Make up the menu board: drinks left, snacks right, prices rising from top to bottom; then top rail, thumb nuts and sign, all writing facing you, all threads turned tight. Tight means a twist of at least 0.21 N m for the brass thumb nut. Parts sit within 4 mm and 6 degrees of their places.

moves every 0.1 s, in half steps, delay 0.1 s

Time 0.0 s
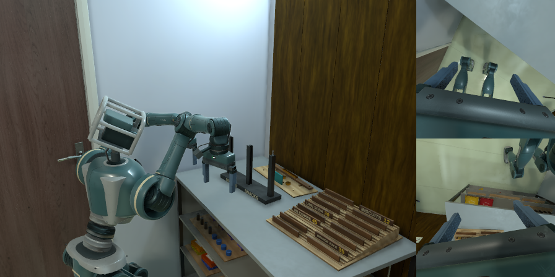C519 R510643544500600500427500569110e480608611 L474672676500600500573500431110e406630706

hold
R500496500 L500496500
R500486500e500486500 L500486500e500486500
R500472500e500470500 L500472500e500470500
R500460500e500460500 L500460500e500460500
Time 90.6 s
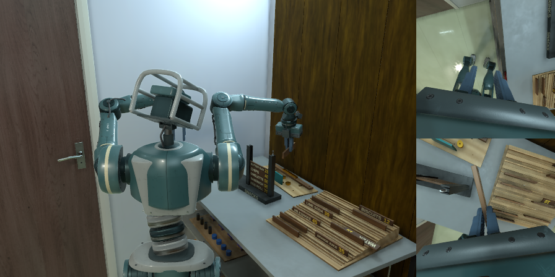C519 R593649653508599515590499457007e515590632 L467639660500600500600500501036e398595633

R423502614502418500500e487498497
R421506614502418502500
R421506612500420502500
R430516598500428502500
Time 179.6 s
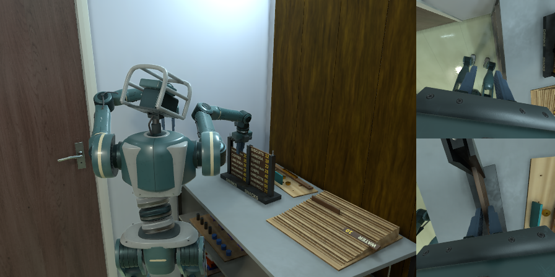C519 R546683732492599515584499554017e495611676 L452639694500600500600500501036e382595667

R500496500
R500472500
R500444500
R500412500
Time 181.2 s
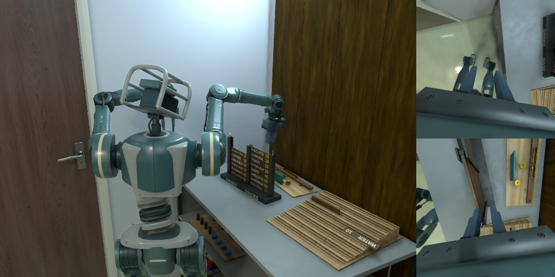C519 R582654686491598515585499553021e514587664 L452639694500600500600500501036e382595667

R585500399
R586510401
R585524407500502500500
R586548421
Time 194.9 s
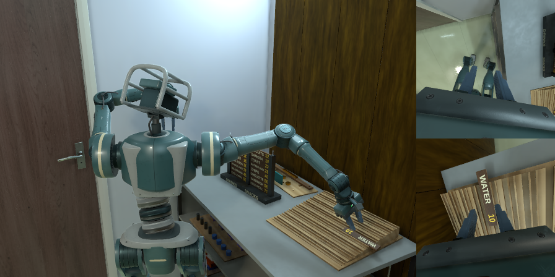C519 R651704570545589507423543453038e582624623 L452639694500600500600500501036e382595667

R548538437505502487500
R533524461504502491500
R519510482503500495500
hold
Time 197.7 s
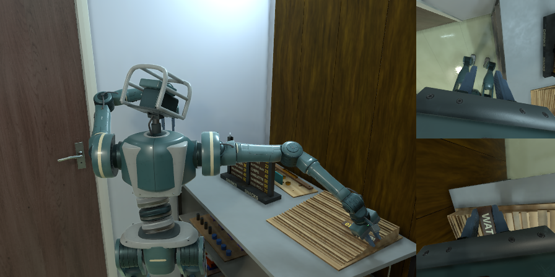C519 R662712559553585510426551457027e586636603 L452639694500600500600500501036e382595667

R491476494
hold
hold
hold
hold
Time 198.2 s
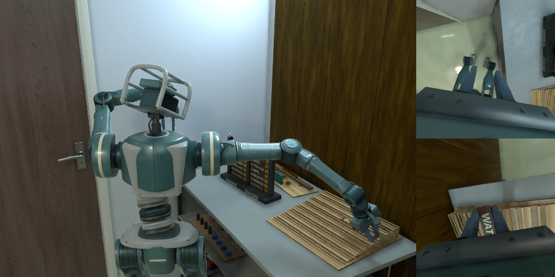C519 R661707558548587508423546455027e586634605 L452639694500600500600500501036e382595667

hold
R493490514498498502500
R483476528496496503500
R470456551495494505500
R457442570493492507500
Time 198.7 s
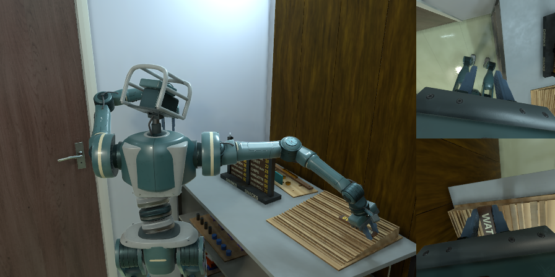C519 R659705561547588507424545454027e585632610 L452639694500600500600500501036e382595667

R450434582491490508500
R446432585489488508500
R442434587490488510500 L507502503499500496500
R441436592490488510500 L515502505498498490500
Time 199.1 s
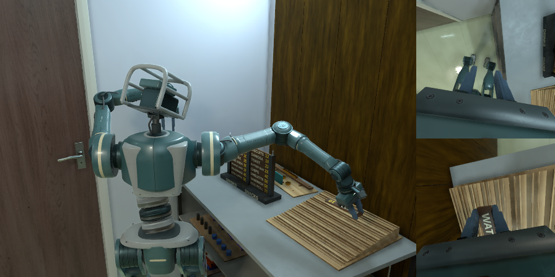C519 R649691577543590505425538446027e579620631 L452639694500600500600500501036e382595667

R441438590491488508500 L527504511494496481500
R439438592492488510500 L538506515492494473500
R439442592490488510500 L542506518494494469500
R439444592490488510500 L545506519494494469500
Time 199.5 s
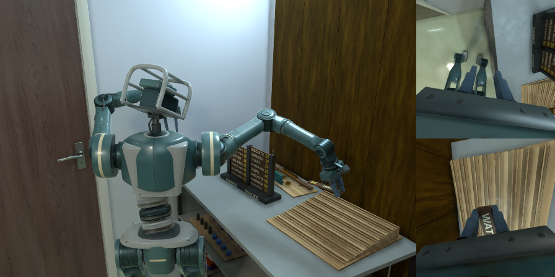C519 R636677598537593502428529437027e565612651 L458639696514599496599486504036e382598669

R437446593490488510500 L545504521494494469500
R434448595488488511500e407502566 L547504521491494467500
R432452596488488511500e408508558 L547504519491494467500
R432454596490488510500 L547504519493494467500
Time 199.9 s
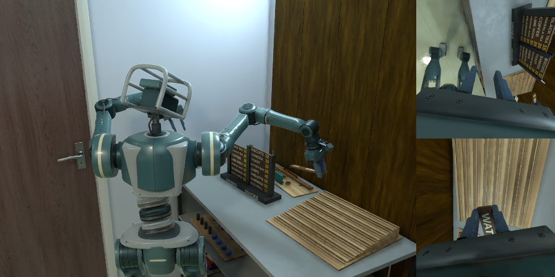C519 R622665618530595497433519428027e546610667 L468640701537592492593463510036e381606673

R432458594490488510500 L547502519493494467500
R432460594490488510500 L545502519493494467500
R430464598490488510500 L545504521493494467500
R430468596489488508500 L543502520491494467500
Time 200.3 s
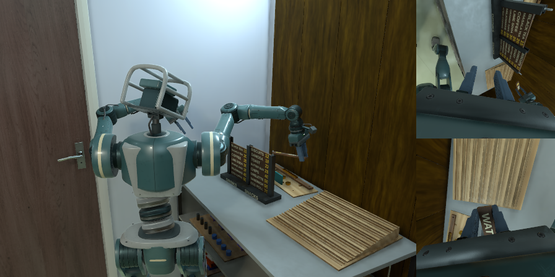C519 R607655639524597491439508421027e526612676 L478641705560579489580442517036e381615676

R428470597488486509500 L545500519491494467500
R426472597488486511500 L545502519494494469500e510538508
R426478597490488510500 L547502519493494467500
R426482597490488510500 L545500519491494467500
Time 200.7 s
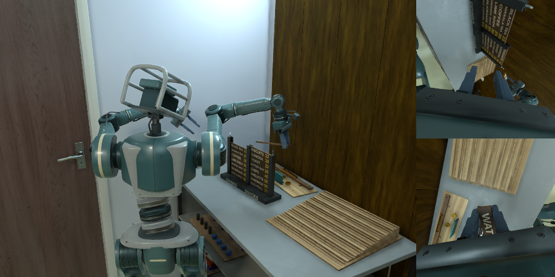C519 R591648661519597485447497415027e508615678 L488641710578562488563426524036e383624678

R426484595490486510500 L541498522491494467500
R422488598490486510500 L543500522493492467500
R422492596490488510500 L543500522493492467500
R423496593490488510500e476492495 L541498520494494469500
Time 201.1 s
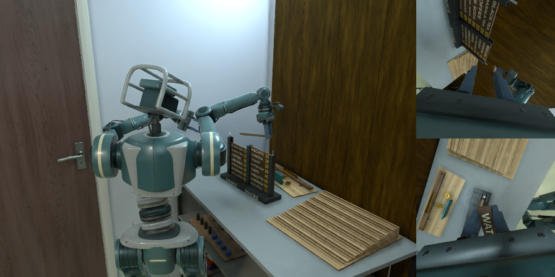C519 R575644682515596478456486411027e497617678 L498642714591539489541415532036e387636679

R430500588490488510500e483466487 L537500521494494471500
R437500578491490508500e493460487 L534500517492494473500
R452500557495492505500e500468490 L523500512494496481500
R472502534497494505500e502478491 L514500507498498488500
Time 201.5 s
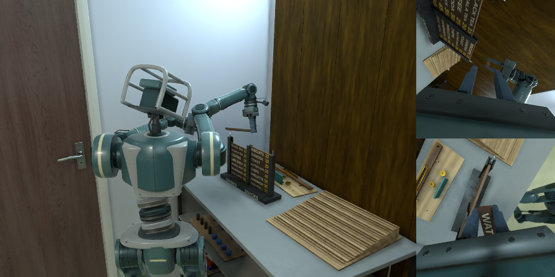C519 R558644704511595471466476409027e493610676 L507641719598515491517410539036e395649678

R489502515e503486495
L502500500
hold
hold
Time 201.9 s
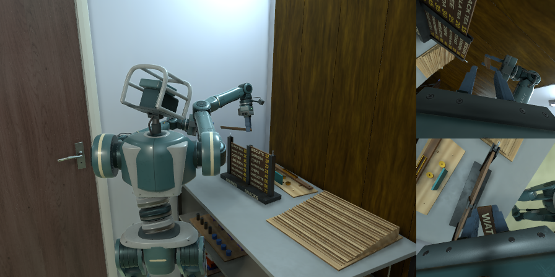C519 R555644707510595470468475409027e494608675 L508641720599512492514409539036e396650678

hold
L508498500494500501500
L516498501488500502500
L535500499485500505500
L549500498483500506500
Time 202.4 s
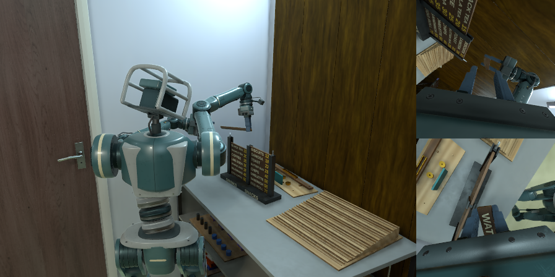C519 R555644707510595470468475409027e494608675 L511641720599513491515412545036e401648678

L555502497487500505500
L552504495493500504500
L538504496
L522502499
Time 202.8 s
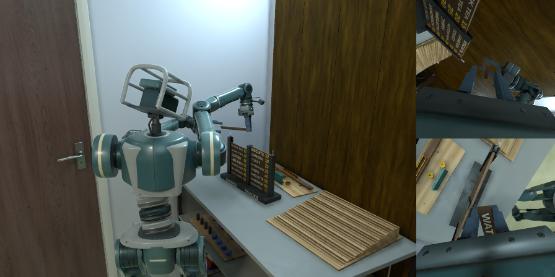C519 R555644707510595470468475409027e494608675 L521642719598515490518416552036e410646677

L510502500
L502500500
hold
L500500500500500500464
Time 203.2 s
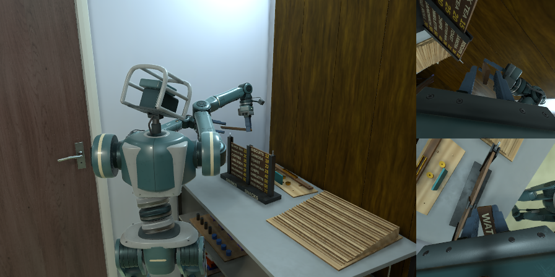C519 R555644707510595470468475409027e494608675 L524642719598515490518416552036e413645676

hold
hold
hold
hold
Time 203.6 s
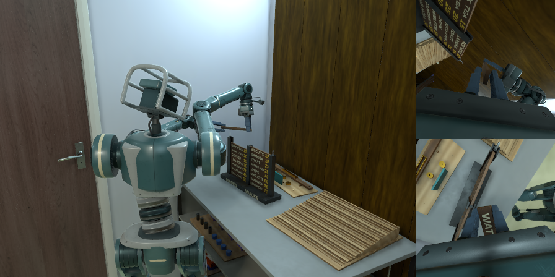C519 R555644707510595470468475409027e494608675 L524642719598515490518416552016e413645676

hold
hold
hold
R500500500502500500515
hold
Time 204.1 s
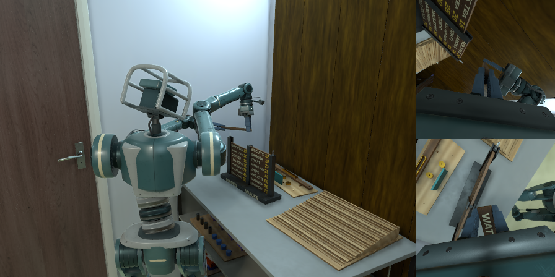C519 R555644706509595470468474409027e494609675 L524642719598515490518416552007e413645676

R500498500500500500500
hold
R500496502
R499486504502498500500
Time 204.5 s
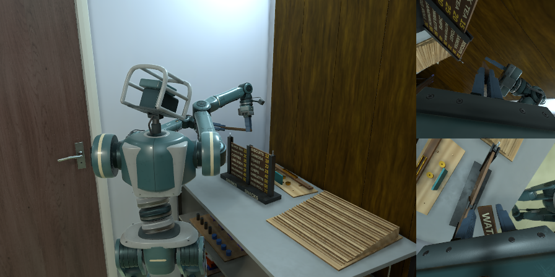C519 R555644707509595470468475409042e494608675 L524642719598515490518416552007e413645676

R498472511504496499500e506472491 L502496500494498501500
R495456517506492499500e514462489 L506492499486494501500
R495446524508488498500e518466490 L511484496474490503500
R496442529508486498500 L517476494460484506500
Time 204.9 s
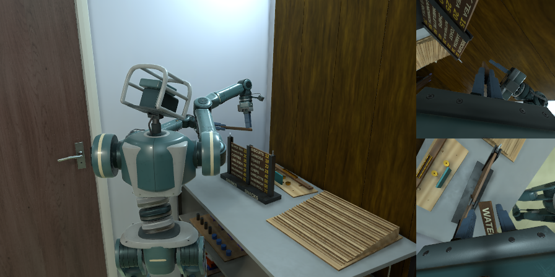C519 R555638709511596473471477407042e496604674 L525641719598515491518419556007e413644676

R495442534510482500500 L523468493450480506500
R496442538514478499500 L525466491444478505500
R496446540516478499500 L527464490440478506500
R496450542516476499500 L527464490440478508500
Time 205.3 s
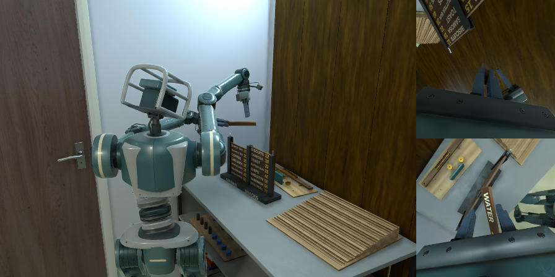C519 R554625716515597483484485402042e501598671 L529635717598518499511445583007e413637677

R496456540516476499500 L525468491444480507500
R495464536514480497500 L521472494446480507500
R495474527512484498500 L517476494456484505500
R498484519508488500500 L511484496472488504500
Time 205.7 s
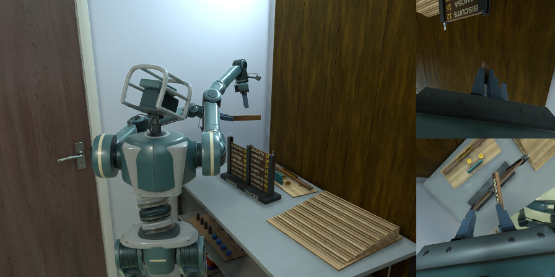C519 R553615725518598497501497400042e507594669 L535628715597525505498486599007e417625675

R500492510 L506492499486494503500
R501498504502498500500 L502496500494498501500
hold
hold
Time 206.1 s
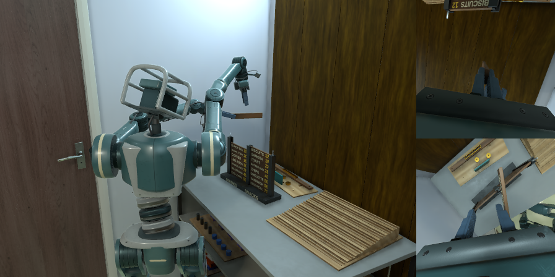C519 R553613727519598502506500400042e509593669 L537625715596528507493500600007e419620673

L500500500
R501502487500500500481
R503508463
R501510447
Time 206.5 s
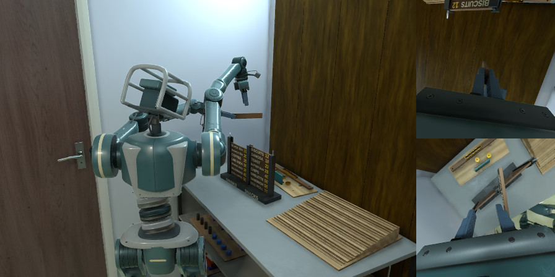C519 R553613726519598502507501400040e507593669 L537625715596528507493500600007e419620673

R500510443
R501508457
R500504482
hold
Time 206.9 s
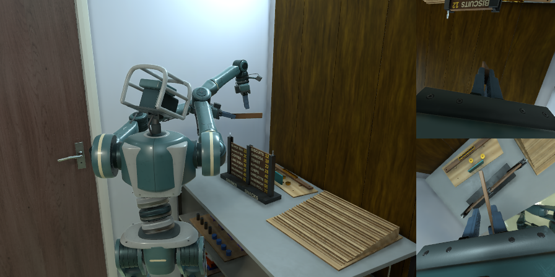C519 R553615715519598502507501400023e494591666 L537625714596528507493500600007e419620673

hold
hold
R500514498
R500528498
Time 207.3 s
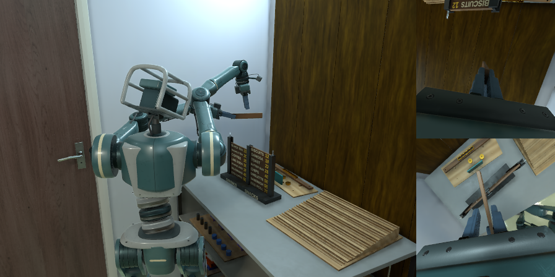C519 R553615715519598502507500400023e493591666 L537625714596528507493500600007e419620673

R498532500
R498532500
R500530498
R500524500
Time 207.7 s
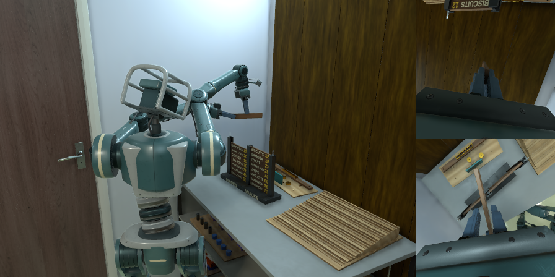C519 R553622715519598502507500400023e490594667 L537625715596528507493500600007e419620673

R500516500
R500506500
hold
R500498500500500500476
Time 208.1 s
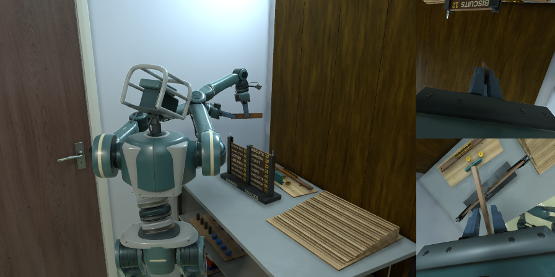C519 R553625715519598502507500400023e488595667 L537625715596528507493500600007e419620673

hold
R500500500
hold
hold
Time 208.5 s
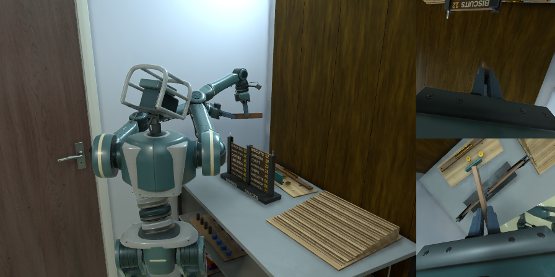C519 R553625715519598502507500400007e488595667 L537625714596528507493500600007e419620673

hold
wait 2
L500500502500500500529
hold
L500500500
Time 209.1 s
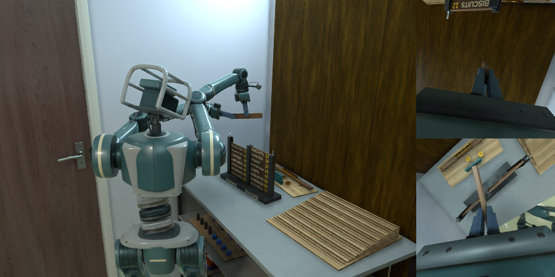C519 R553625715519598501506500400007e488595667 L537625715596528507493500600009e419620673

hold
hold
hold
L492498500
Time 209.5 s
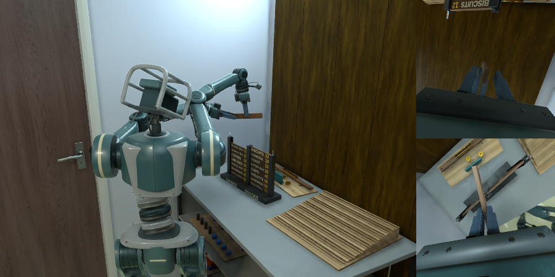C519 R553625715519598502507500400007e488595667 L537625715596528507493500600036e420620673

L475494497e469486508
L447490492503506504500e443478512
L418488486508514509500
R498500502500496500500e501494496 L400492482515522515500
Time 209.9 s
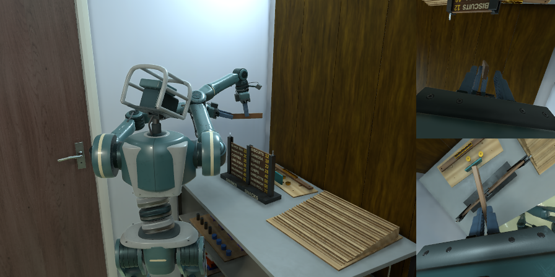C519 R553625715519598502507500400007e488595667 L528624713595529504496498600036e408617676

R497502505500488500500 L397498478521528522500
R497508507500476500500 L407504474522532526500
R496514509500460500500 L415508475524536528500
R493518514500450500500 L424512479524536526500
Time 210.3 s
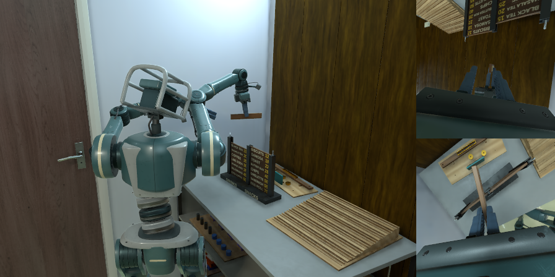C519 R552626716518598504521500402007e487594666 L507624709589545491518484597036e394613676

R489520517500446500500 L430514480522534526500
R489524517500444500500 L435514481522534526500
R491526514500442500500 L437514480524534526500
R491526514500442500500 L439516482524534526500
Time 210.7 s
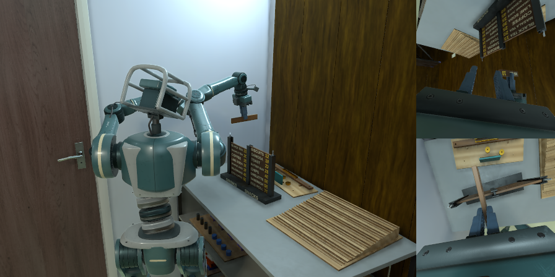C519 R550631719516598510555500416007e486594666 L493626705576562480543474586036e390610675

R489528515500442500500e501490494 L441518483524534528500e498472490
R489530515500444500500 L444516485522534526500
R491530514500444500500 L445516483522534526500
R491532514500442500500 L446518485524534526500
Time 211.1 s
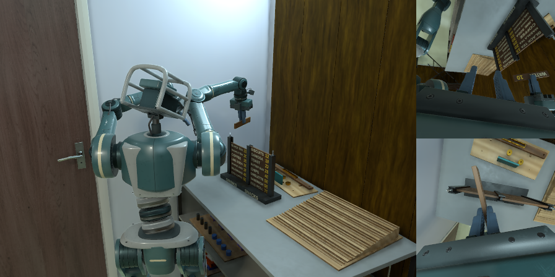C519 R548637722510598515585499448007e486592665 L480630701557579476569471567036e389605673

R489536515500442500500 L446516487524534526500
R489536515502442500500 L446516487524534526500
R488538513500442500500 L449516488524532526500
R488538513500442500500 L451516488522532526500
